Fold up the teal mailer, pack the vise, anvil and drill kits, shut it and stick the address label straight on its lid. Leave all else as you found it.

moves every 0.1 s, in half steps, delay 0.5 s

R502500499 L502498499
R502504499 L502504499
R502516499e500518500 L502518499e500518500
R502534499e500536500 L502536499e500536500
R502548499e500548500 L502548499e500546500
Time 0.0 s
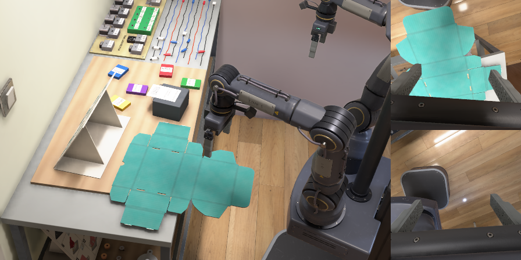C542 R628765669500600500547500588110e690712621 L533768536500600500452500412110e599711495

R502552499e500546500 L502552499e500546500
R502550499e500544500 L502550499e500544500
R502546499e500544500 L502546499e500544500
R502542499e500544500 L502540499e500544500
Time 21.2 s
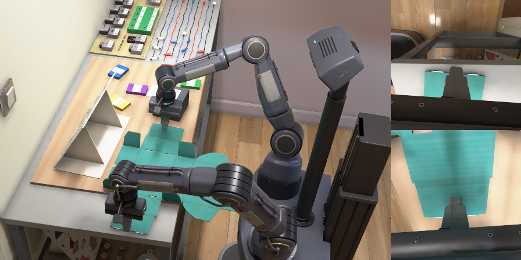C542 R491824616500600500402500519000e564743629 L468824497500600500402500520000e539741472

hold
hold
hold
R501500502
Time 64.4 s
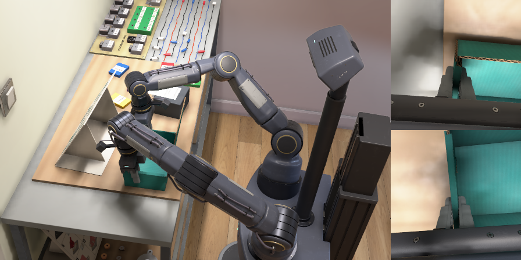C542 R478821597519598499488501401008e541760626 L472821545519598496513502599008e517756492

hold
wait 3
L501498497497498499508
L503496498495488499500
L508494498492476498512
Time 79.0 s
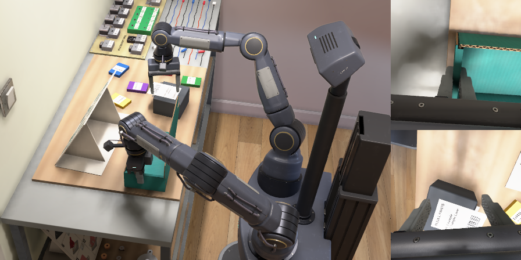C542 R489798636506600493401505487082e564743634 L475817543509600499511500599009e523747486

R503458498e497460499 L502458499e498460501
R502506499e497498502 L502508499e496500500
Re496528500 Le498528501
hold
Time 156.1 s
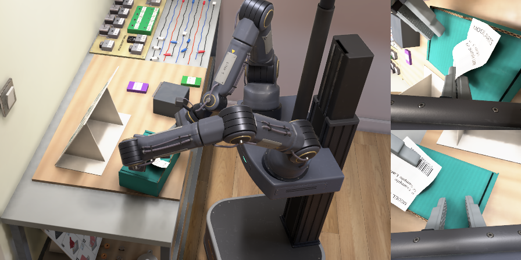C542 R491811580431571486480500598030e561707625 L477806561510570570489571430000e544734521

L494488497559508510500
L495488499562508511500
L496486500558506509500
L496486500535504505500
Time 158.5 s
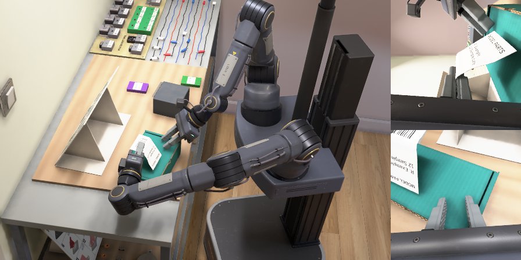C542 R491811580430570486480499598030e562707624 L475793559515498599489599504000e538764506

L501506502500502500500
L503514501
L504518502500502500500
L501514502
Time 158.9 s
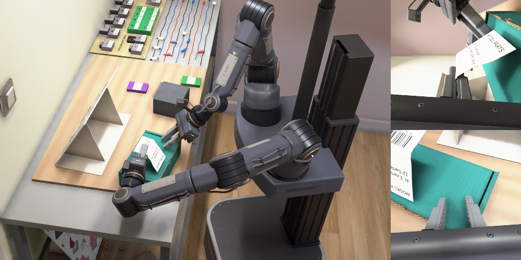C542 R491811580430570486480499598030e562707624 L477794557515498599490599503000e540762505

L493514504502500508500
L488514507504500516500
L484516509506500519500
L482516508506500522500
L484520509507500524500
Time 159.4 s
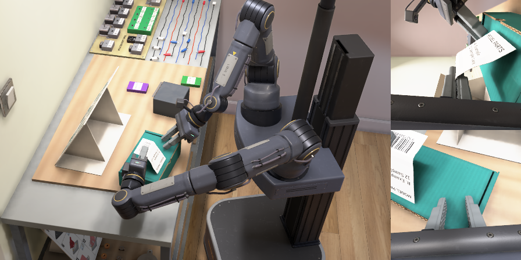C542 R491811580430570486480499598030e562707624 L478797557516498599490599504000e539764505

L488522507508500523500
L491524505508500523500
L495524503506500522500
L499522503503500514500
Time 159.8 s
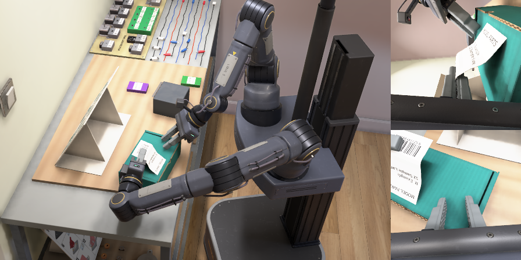C542 R491811580430570486480499598030e562707624 L475800558517497599482598506000e537769506

hold
hold
hold
L506506503495500496500
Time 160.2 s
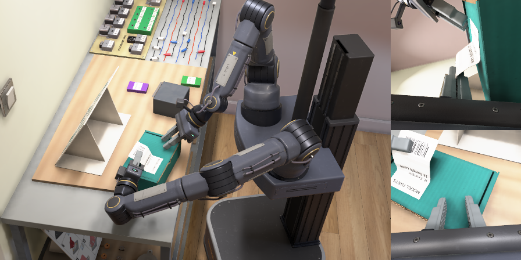C542 R491811580430570486480499598030e562707624 L473803559517494598468594512000e534776509

L504496502493502492500
L504490502494502490500
L501484502493500488500
L503484501494500485500
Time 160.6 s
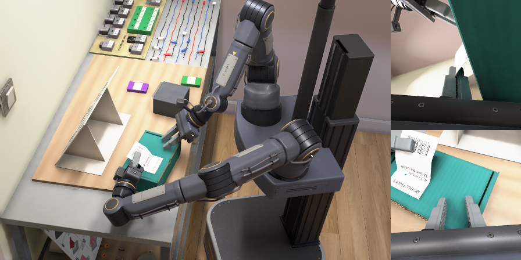C542 R491811580430570486480499598030e562707624 L471804559517492598460590515000e533779510

L504484502494500485500
L504490502497500490500
hold
hold
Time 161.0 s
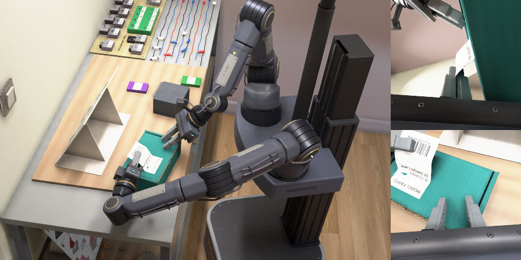C542 R491811580430570486480499598030e562707624 L471804559518493598465593513000e533777510

hold
hold
L506500499497502495500
L512504498496502489500
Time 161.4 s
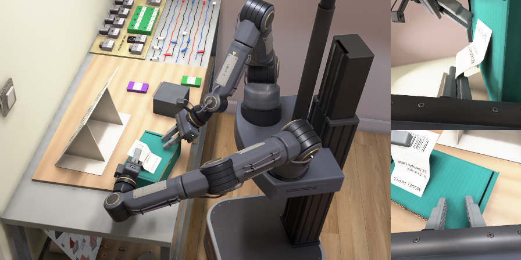C542 R491811580430570486480499598030e562707624 L472801559517495598473596509000e534773509

L515506498494502485500
L514510497495500487500
L509512500
L504512500
L501508502
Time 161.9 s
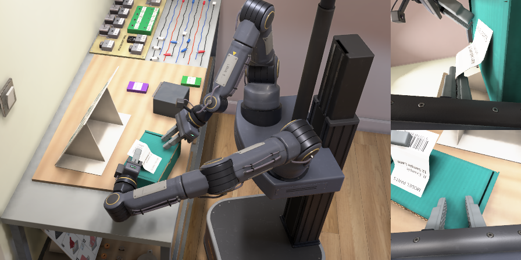C542 R491811580430570486480499598030e562707624 L472801559517496598475596509000e534773509

hold
hold
hold
R503490501
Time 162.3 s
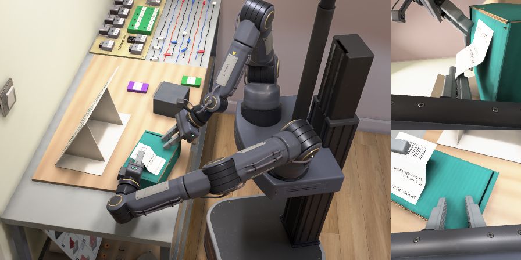C542 R491811580430570486480499598030e562707624 L474803558517497598483598506000e535772508

R504474495498502497500
R499470466499512489500 L502498503
R494482437498522480500
R490492418500528475500
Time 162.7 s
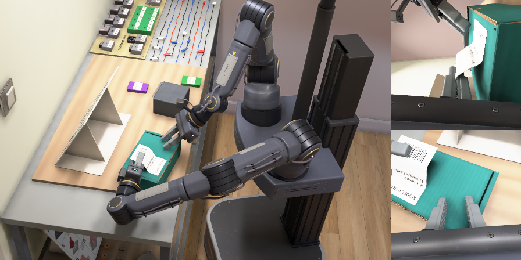C542 R491811580430570486480499598030e562707624 L474804558517497598483598506000e535773508

R488496419501528474500
R483506422501530474500
R478516432502528478500
R483520459502518487500
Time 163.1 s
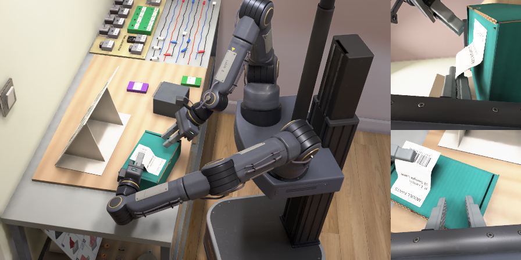C542 R491808577432572488483501599030e561706627 L474804558517497598483598506000e535772508

R494518485
R501514502
R499512503 L502500503
R501514502
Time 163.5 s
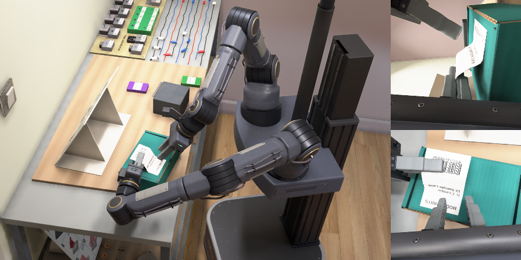C542 R488807560445584501504501600030e549715618 L474804558517497598483598506000e535772508

R501514502 L501500502
R501516502 L498502504502500508500
R501516502499500498500 L493504504505500518500
L491506505507500521500
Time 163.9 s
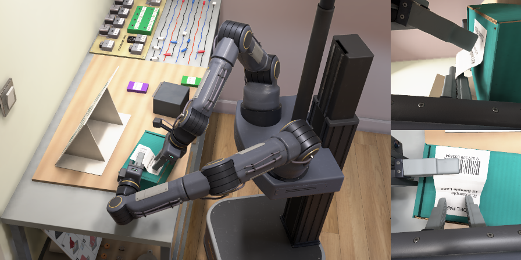C542 R486811554450587507512499599030e545721612 L474804558517497598483598506000e535772508

L493506504508500523500
L496506505507500521500
L496506505506500519510
L498506504505500513509
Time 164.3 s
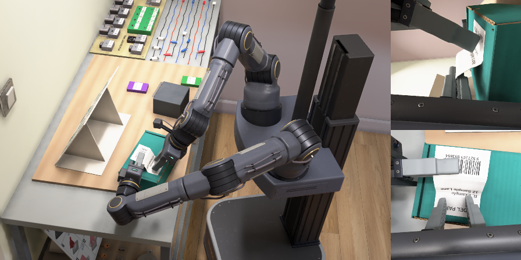C542 R486812554449586506512500599030e545721611 L474805558517497598481598506000e535773508

hold
hold
hold
hold
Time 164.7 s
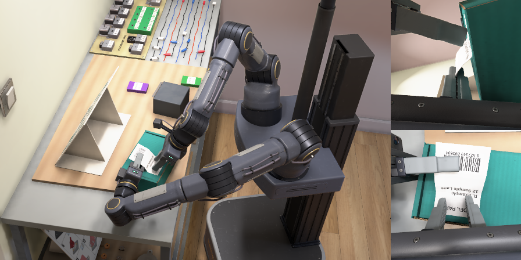C542 R486812554450586507512499599030e545721611 L473805559518495598467594511000e533777509

hold
hold
L493498504499498494500
L483494507498494488500
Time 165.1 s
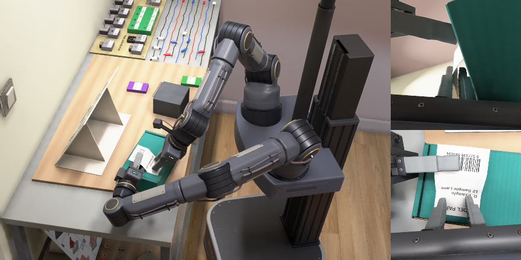C542 R486812554450586507512499599030e545721611 L472806559519494598462591513009e533778510

L469494511497488479500
L462494510495486471500
L457498509495484466500
L456498507493482467500
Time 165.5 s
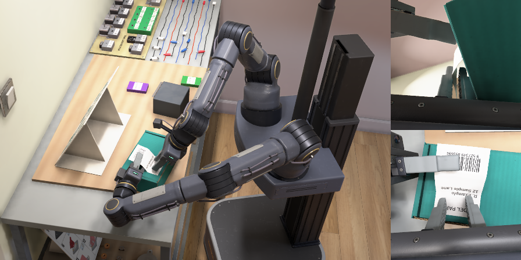C542 R486812554450586506512500599030e545721611 L472806559519494598462591513009e533778510

L458498503492484470500
L462492494491484475500
L472484470480484481500
L484474444466484485500
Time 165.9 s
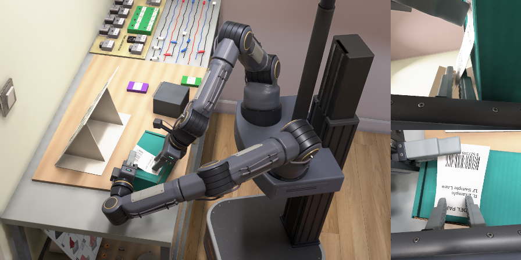C542 R486812554450586506512500599030e545721611 L466805561510495599477597508009e532778511

L499470434459482489500
L508470433457480490521
L518472435457478490500
L525474435460478491500e553396495
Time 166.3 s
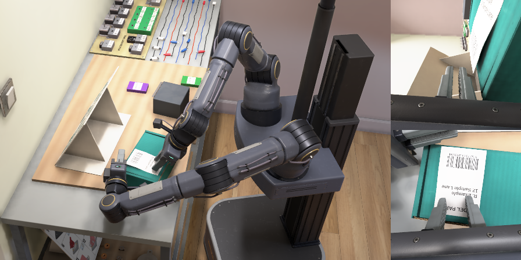C542 R486812554450586506512500599030e545721611 L457804560498500600496600500009e531777513

L531474437461476492500
L533470433462474494500
L536468429473480497500
L536468426486488499500
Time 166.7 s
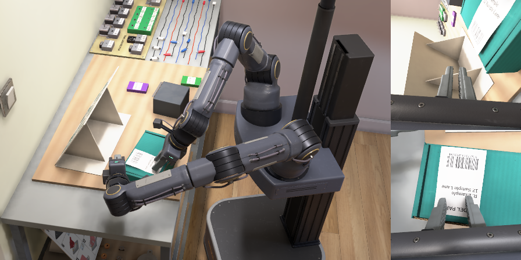C542 R486812554450586506512500599030e545721611 L457799546486529595507596471009e537761509

L524480449495496499500
hold
hold
hold
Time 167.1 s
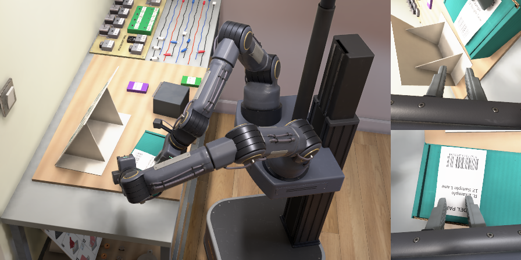C542 R486812554450586506512500599030e545721611 L463793532472554580518584449030e549740508

R501498502 L501498502
R496482505
R476474511
R455478519
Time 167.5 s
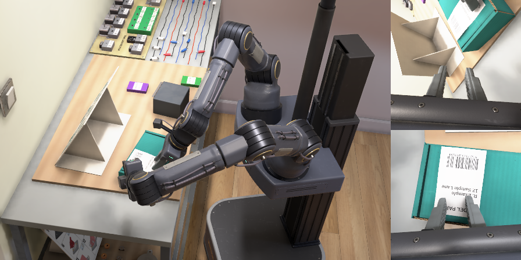C542 R486812554450586506512500599030e545721611 L467790524470557577521582447030e554735507

R454500520
R467520514
R485528506
R495526503
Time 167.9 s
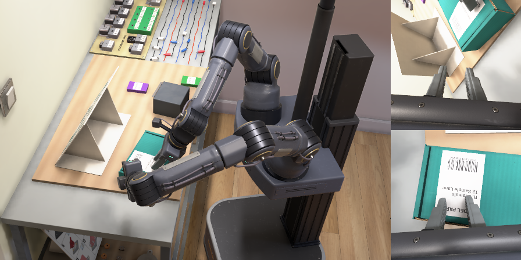C542 R485810554450587506512499599030e545721612 L466790523470557577521582447030e554736507

hold
R502514503
R502498503
R499484505
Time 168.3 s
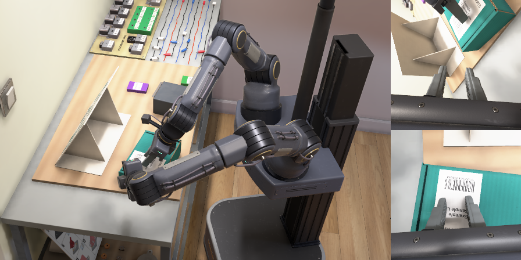C542 R476811557451587506512500599030e541722614 L467790524470557577521582447030e554735507

R476476511
R457478518
R455502519
R467522514
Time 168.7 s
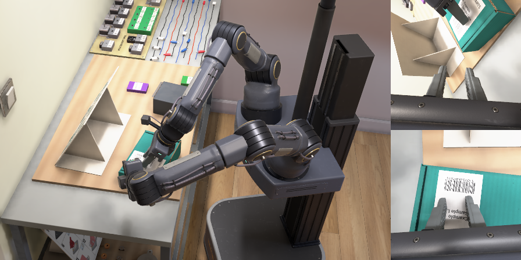C542 R476811557450586506512500599030e540723613 L467790524470557577521582447030e554735507

R483528507
R495522503
hold
R502516503
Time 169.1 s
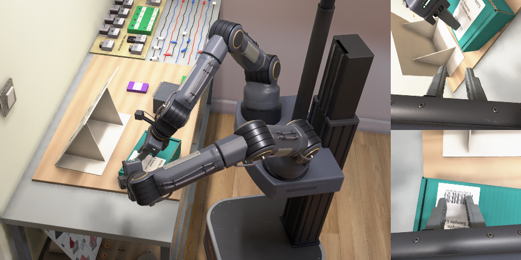C542 R472808559450587506512500599030e538722615 L467790524470557577521582447030e554735507

R502500503
R503478505
R518440515
R540410530499502503500e531448547 L505496504
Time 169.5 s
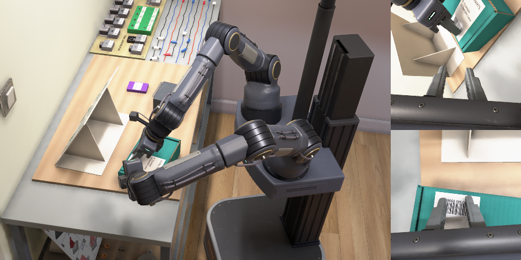C542 R467811561450586506512500599030e536725615 L467790524470557577520582447030e554735507

R563424554503508510500
R576462576507514517500
R583486589507518521500
R585494592508518523500
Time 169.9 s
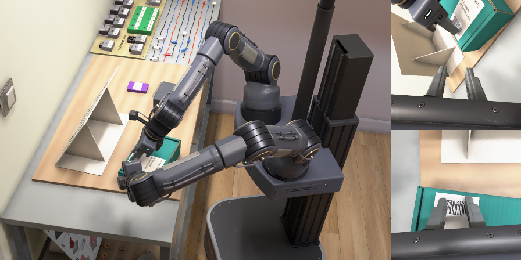C542 R467809561450587507512499599030e536724615 L466790523471557577521582447030e554736507

R586496594508518523500
R586496594507516524500
R583496593507516524500
R583498593507516524500
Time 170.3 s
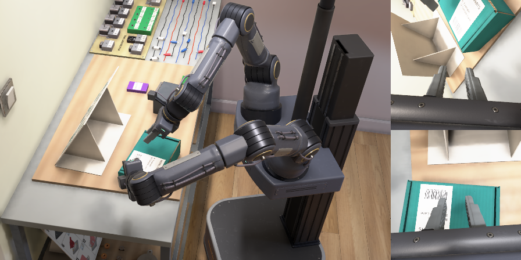C542 R480796573444582512518498598030e546712624 L467790524471557577521582447030e554735507

R586498594505516525500
R581496590505514525500
R550496559504510516500
hold
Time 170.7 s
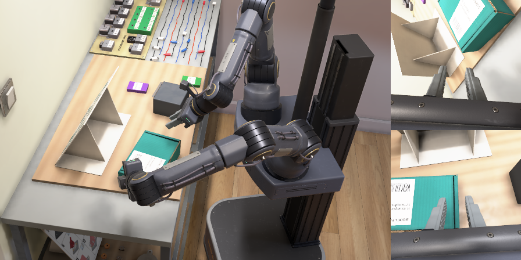C542 R497795591433571522530498596030e563704631 L467790524471557577521582447030e554735507

R503500505
hold
hold
hold
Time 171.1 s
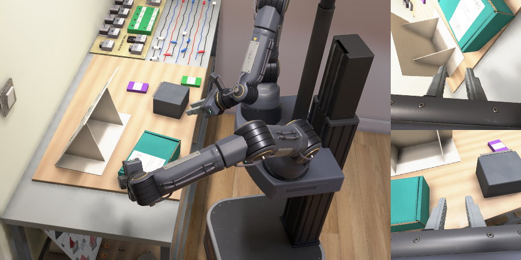C542 R514795609425558532539500592030e575701637 L467790524471557577521582447030e554736507

hold
R502500503
hold
hold
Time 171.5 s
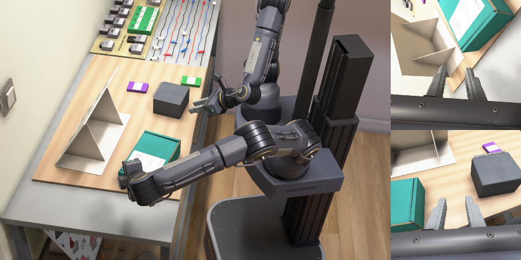C542 R514795610425557533540500592030e577701637 L467790524471557577521582447030e554736507

hold
hold
hold
hold
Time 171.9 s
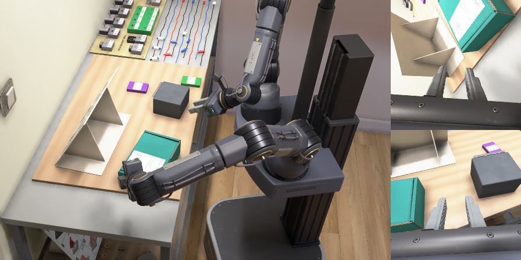C542 R514795610425557533540500592030e577701637 L467790524470557577521582447030e554735507

hold
hold
hold
hold
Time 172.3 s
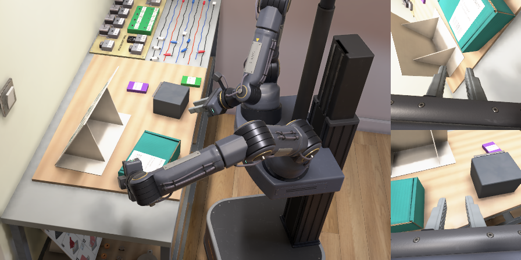C542 R514795610425557533540500592030e577701637 L467790524470557577521582447030e554735507

done
